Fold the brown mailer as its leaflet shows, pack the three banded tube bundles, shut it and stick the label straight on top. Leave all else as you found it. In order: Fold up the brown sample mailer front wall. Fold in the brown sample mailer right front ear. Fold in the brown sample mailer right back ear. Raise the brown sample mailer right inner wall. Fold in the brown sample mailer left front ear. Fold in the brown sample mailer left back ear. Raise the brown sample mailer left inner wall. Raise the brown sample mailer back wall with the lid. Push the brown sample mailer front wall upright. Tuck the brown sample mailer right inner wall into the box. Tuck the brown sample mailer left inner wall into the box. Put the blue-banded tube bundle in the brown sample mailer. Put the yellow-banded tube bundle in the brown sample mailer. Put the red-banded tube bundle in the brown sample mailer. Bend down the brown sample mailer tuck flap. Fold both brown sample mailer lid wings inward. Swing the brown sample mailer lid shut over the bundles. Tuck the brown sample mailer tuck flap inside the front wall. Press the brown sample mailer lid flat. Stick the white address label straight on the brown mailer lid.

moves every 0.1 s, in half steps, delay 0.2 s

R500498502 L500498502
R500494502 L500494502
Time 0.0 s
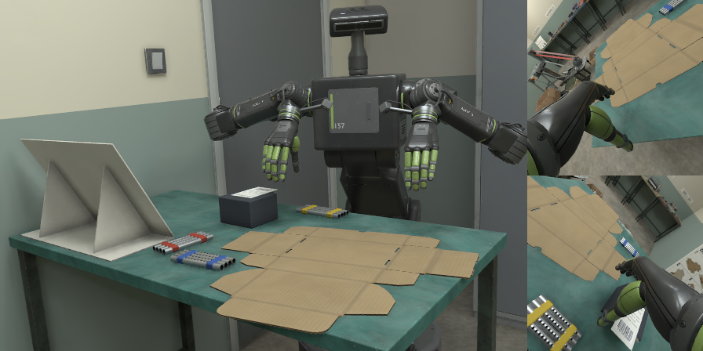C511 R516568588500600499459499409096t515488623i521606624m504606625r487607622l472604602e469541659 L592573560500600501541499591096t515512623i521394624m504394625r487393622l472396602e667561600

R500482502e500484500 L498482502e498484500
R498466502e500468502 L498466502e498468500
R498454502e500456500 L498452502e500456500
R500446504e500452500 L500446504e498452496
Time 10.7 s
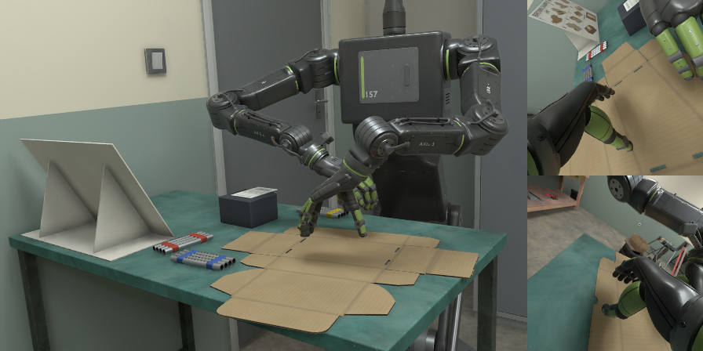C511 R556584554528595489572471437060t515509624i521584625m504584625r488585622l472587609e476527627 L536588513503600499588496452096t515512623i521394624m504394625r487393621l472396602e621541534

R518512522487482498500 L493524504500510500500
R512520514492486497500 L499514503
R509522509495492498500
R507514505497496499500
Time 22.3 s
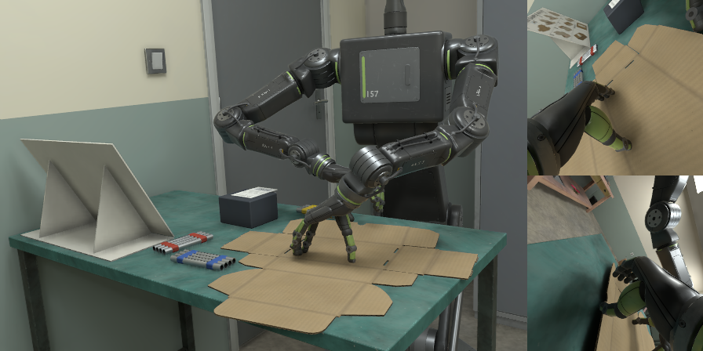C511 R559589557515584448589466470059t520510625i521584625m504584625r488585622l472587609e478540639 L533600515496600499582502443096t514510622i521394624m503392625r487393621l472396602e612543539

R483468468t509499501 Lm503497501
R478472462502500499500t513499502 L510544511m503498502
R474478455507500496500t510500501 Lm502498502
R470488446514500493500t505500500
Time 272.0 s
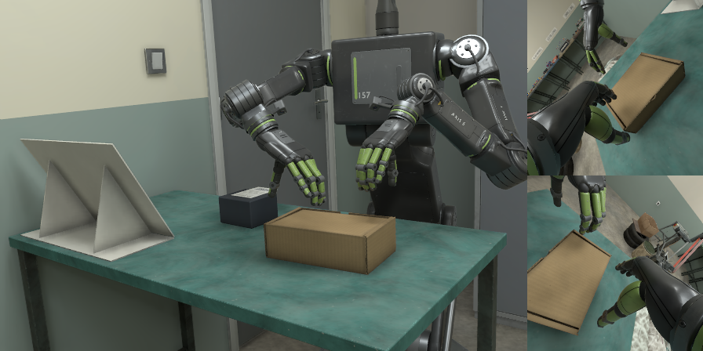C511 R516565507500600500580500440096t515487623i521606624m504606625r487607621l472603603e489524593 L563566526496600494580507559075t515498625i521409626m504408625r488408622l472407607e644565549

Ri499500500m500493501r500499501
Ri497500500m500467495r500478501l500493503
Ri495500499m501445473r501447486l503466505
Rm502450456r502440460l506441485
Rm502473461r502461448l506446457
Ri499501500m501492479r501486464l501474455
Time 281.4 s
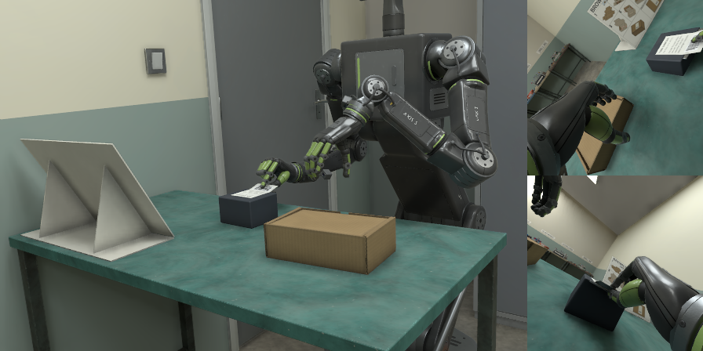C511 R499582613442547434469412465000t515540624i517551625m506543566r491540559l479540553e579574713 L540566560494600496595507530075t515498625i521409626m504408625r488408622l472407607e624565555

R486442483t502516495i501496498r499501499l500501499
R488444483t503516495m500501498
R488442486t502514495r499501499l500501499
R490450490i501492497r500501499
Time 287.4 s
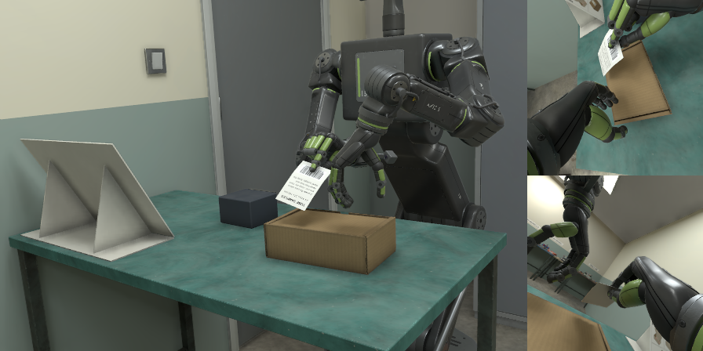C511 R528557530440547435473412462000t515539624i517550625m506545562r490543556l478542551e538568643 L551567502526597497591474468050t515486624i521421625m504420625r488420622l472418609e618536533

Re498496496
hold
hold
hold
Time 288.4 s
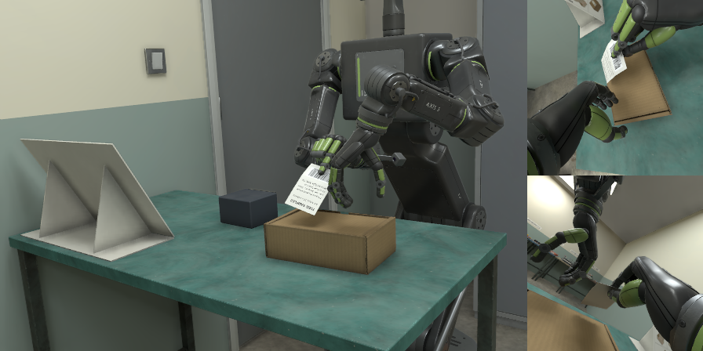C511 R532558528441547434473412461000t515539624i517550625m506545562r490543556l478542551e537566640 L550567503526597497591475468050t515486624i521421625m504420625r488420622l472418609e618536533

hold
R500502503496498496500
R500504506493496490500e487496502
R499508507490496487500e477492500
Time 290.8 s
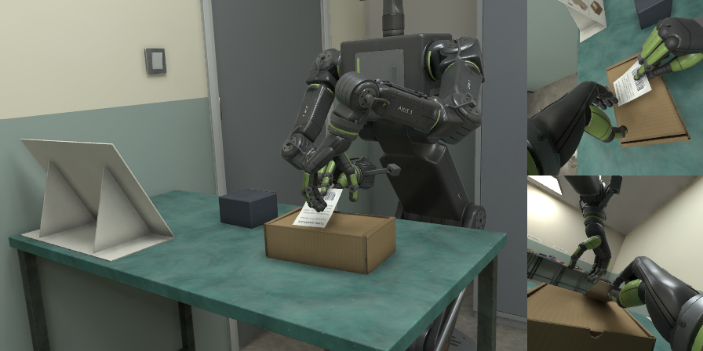C511 R533571531455546424459413472000t516540624i517551625m506545562r490543556l478542551e528564642 L537570508526596497591474467050t515486624i521421625m504420625r488420622l472418609e607534536

R507522510 L475516517
R503516508 L480512515
R501508504 L490504507
L499500504
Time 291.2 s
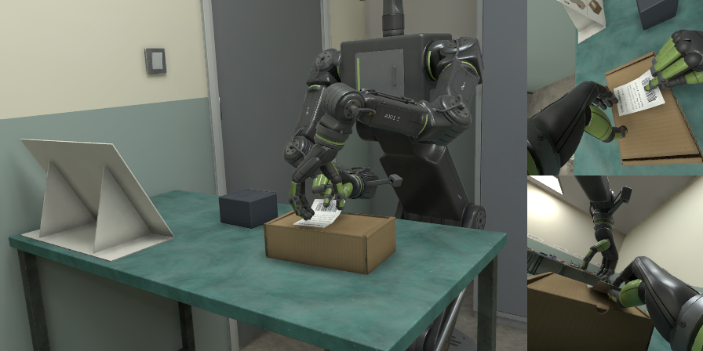C511 R535578533455546424459413472000t516540624i517551625m506545562r490543556l478542551e530566644 L531575511526596497591474467050t515486624i521421625m504420625r488420622l472418609e602535539

hold
hold
L503500506
L504504510
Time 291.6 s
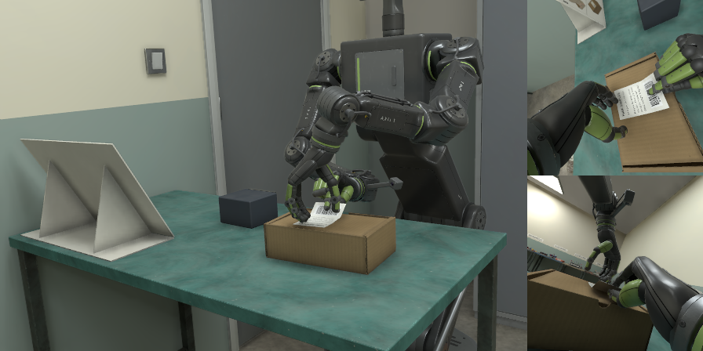C511 R535579533455546424459413472000t516540624i517551625m506545562r490543556l478542551e531566644 L530576512526596497591474468050t515486624i521421625m504420625r488420622l472418609e601535540

L507508513
Rt503511496i501491497 L509510514
L507508513499498501500
L507506510
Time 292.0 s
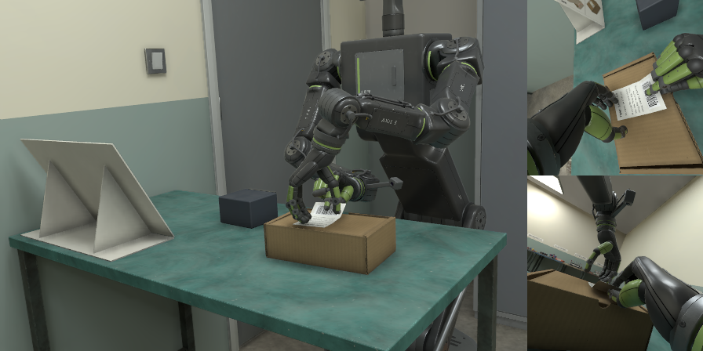C511 R535579533455546424459413472000t516540624i517551625m506545562r490543556l478542551e531566644 L530577513526596497591474467050t515486624i521421625m504420625r488420622l472418609e603537540

L504502507
hold
hold
hold
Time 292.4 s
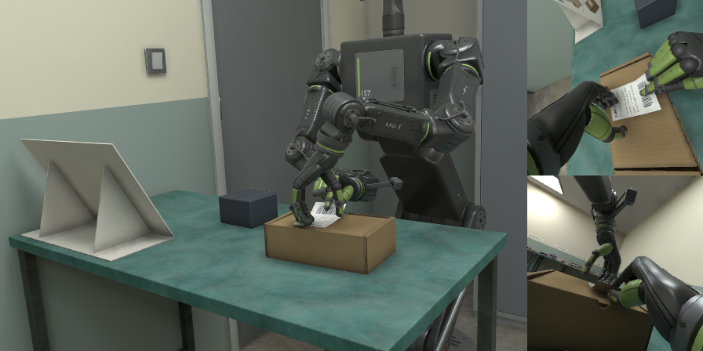C511 R535579533455546424459413472000t516540624i517551625m506545562r490543556l478542551e531566644 L532579515525597496592475468050t515486624i521421625m504421625r488420622l472418609e605540540

L500502503
L500504503
Lm500499501
L501504504
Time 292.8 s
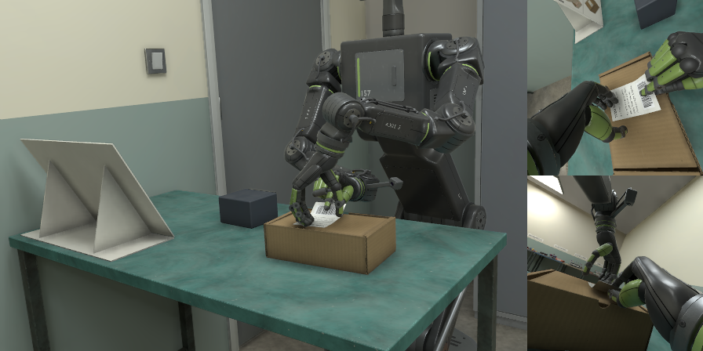C511 R535579533455546424459413472000t516540624i517551625m506545562r490543556l478542551e531566644 L532579515525597497592475468050t515486624i521421625m504421625r488420622l472418609e605540540

R500498503 Li500499500
L503504503500500497500
Li501498500m500497501
hold
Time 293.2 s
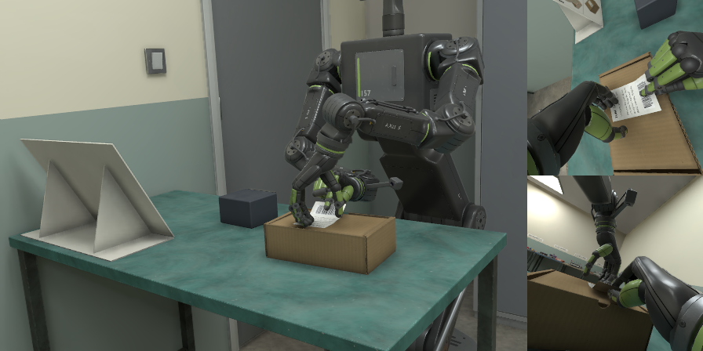C511 R535579533455546424459413472000t516540624i517551625m506545562r490543556l478542551e531566644 L531579515525597496592475468049t515486624i521422625m504422625r488420622l472418609e605540540

R500496503t502509497i501493497 Li501498500
R499494501t501503499i501498499 Lm500496502
R497492500t500499500i500501500 L503506503i500498501
R496490501t500497500i499503500
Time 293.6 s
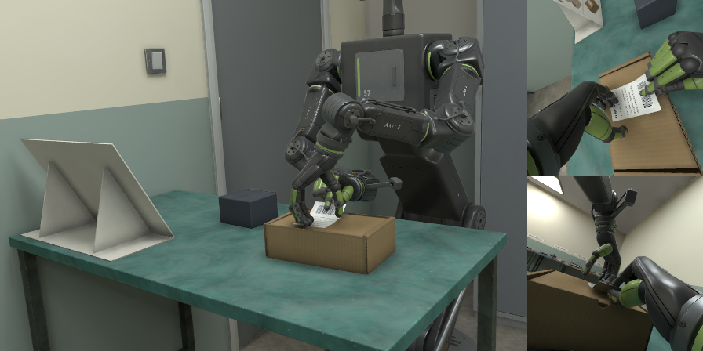C511 R535579534455546424459413472000t516540624i517551625m506545562r490543556l478542551e531566644 L531579515525597496592475468049t515486624i521421625m504422625r488420622l472418609e605540540

R494490500t500495500i499505500
Rt500490500i499511500m500499505r500498503l500498504 Lm501495501
Rt499489500i499509500m500499504r500497504l500499503
Rt499490500m500499507r500498506l501498506
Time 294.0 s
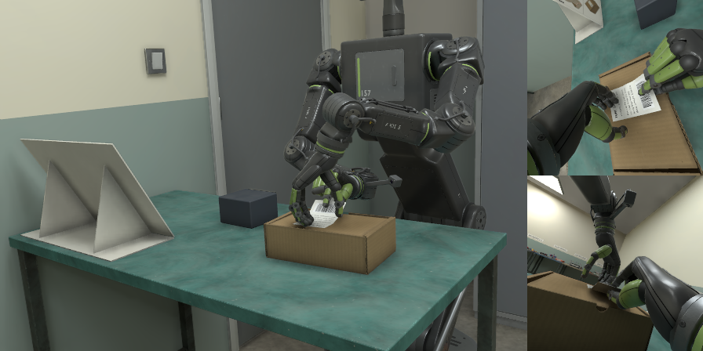C511 R534578533455546424459413472000t516537624i516553625m506545562r490543556l478542551e530566644 L532579515525597496592475468049t515486624i521421626m504422625r488420622l472418609e605540540

Rt499493500m500500504r500499503l500500503 Li499498500m500495501
Rr500500502l500500503
Rt500498501m500500502r500500502l500500502 Lm500494501
Rm500500502 L501506501i499498499
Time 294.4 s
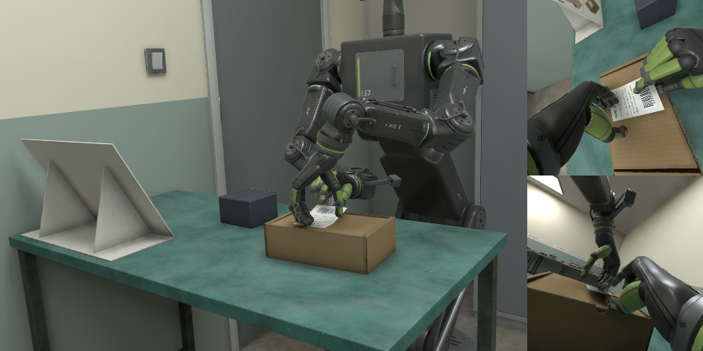C511 R534577533455546424459413472011t515527624i516562625m506543569r490540562l478540556e530565644 L531579515525597497592475468049t515486624i521421626m504422625r488420622l472418609e605540540

Rt500499501m500500502r500500502
R503498506m500500502r500500502l501500501
R506498511t500499501m500500502r500500502 Li500499500
R510496518m500500502l500499501 Lm500493502
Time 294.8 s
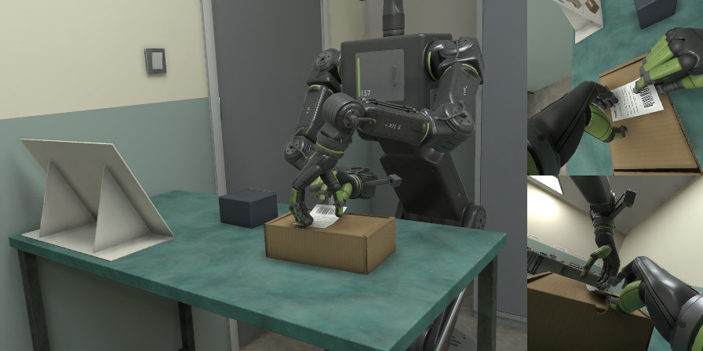C511 R534577533455546424459413472011t515527624i516562625m506543571r490540564l478540558e530565644 L531579515525597497592475468050t515486624i520420625m504421625r488420622l472418609e605540540

R515494525t500499500l500499501 Li501499501m499493502
R508494532t499500500
R491494536e476502525
R475494537t499501499e467498529 Li500499500
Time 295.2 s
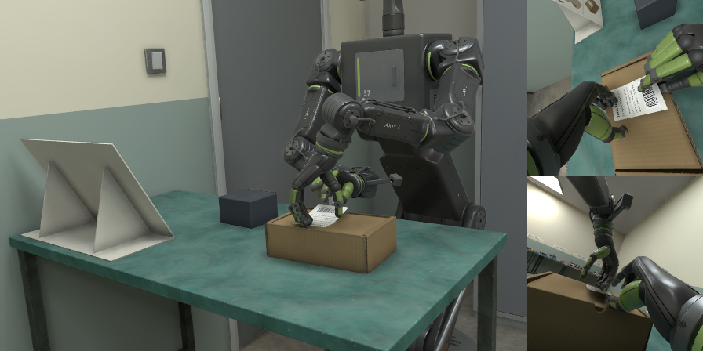C511 R535577536455546424459413472011t516527625i516562625m506543574r490540566l479539560e530567646 L531579515525597497591475468050t515486624i521420625m505421625r488420622l472418609e605540540

R462496533t500502499e465496530
R459498525 Lm499495502
R458496512
R462494502
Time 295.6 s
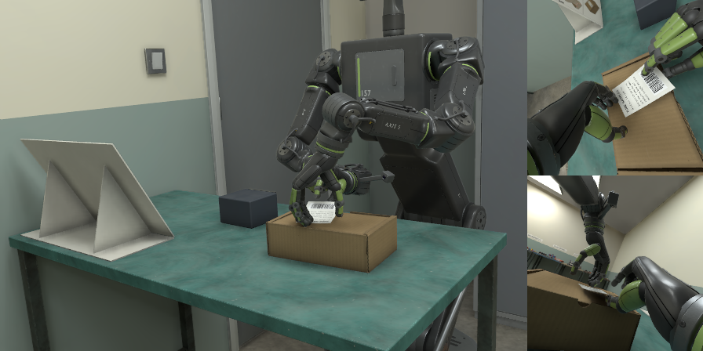C511 R531577543455546424459413472010t515528624i516562625m506543574r490540566l479539560e523567652 L531579515525597497592475468051t515486624i521420625m504420625r488420622l472418609e605540540

R469494498 Li500501500
R476494496t499502500 Lm499494501
Rt500503500
hold
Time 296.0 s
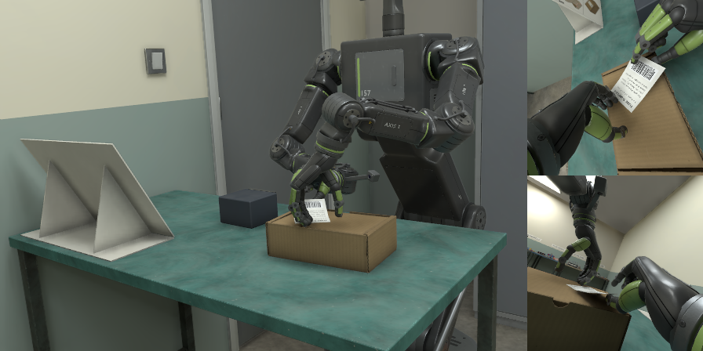C511 R523576544455546423459413472009t515528624i516562625m506543574r490540566l479539560e519565655 L531579515525597496592475468051t515486624i521420625m504421625r488420622l472418609e605540540

R501500501
hold
R501502501 Lm500494502
R501506501
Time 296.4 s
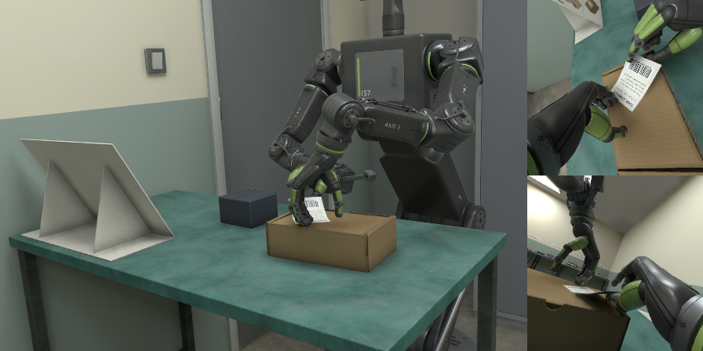C511 R521576544455546424459413472006t515531624i516562625m506543574r490540566l479539560e518565655 L531579515525597496591475468050t515486624i521421625m504420625r488420622l472418609e605540540

R501510501 Li499500500
R500510500
R499510501
R500512503
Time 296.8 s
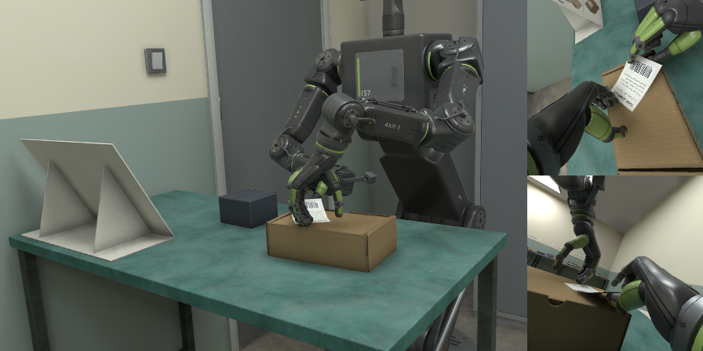C511 R521577544455546424459413472006t515531624i516562625m506543574r490540566l479539560e519565655 L531579515525597496592475468050t515486624i521421625m504420625r488420622l472418609e605540540

R500510503 Li501500500
Rt499497501
Rt499495501
Rt499494501
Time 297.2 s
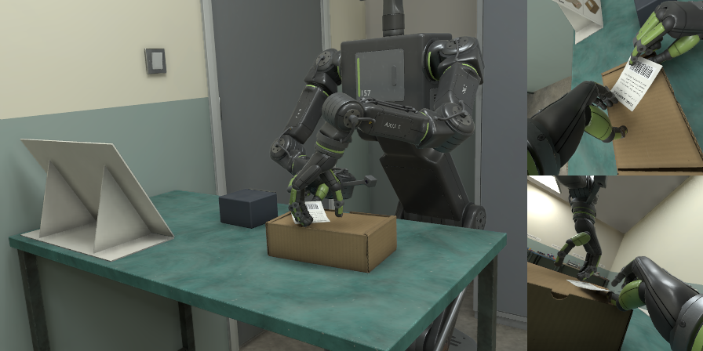C511 R521579544455546423459413472003t516535623i516562625m506543574r490540566l479539560e520566655 L531579515525597496592475468050t515486624i521420625m504420625r488420622l472418609e605540540

R499506501500500500500t499493501
L504506504m500495501
R499510501t499492501 L509506511
Rt498491501 L515506520
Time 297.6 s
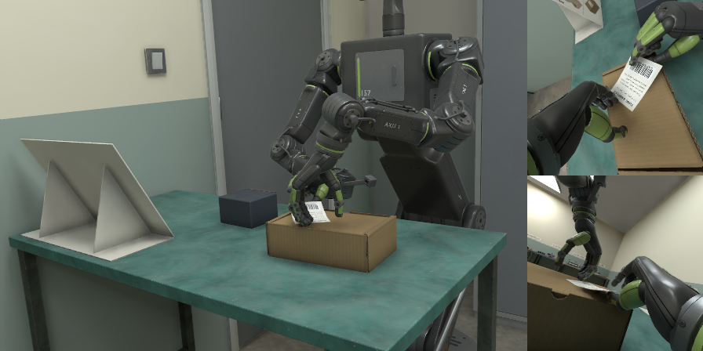C511 R521579544455546423459413472003t516535624i516562625m506543574r490540566l479539560e520566655 L531579515525597496592475468050t515486624i521421625m504420625r488420622l472418609e605540540

R499512501t498490502 L519506524
Rt498489502 L520506525
Rt498488502 L522506526m501497502
L520506528m501498502
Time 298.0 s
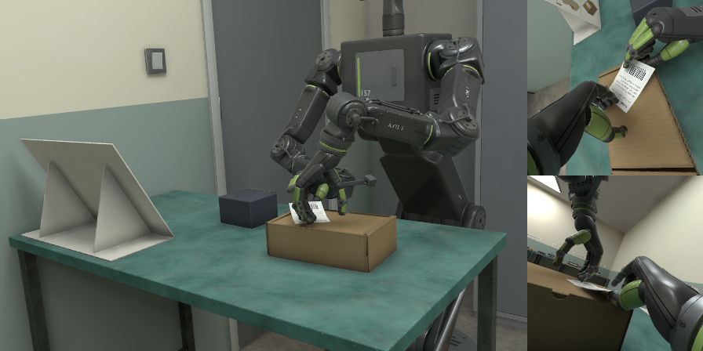C511 R522579544456546423458414472002t515535624i516562625m506543574r490540566l479539560e520566655 L534579518525597496592475469051t515486624i521421625m503418625r488420622l472418609e608542540

Rt498487502 L520506528m501498502
Rt498486502 L520508528m501498501
Rt498485502 L520506525
Rt498484502 L520506525m501498501
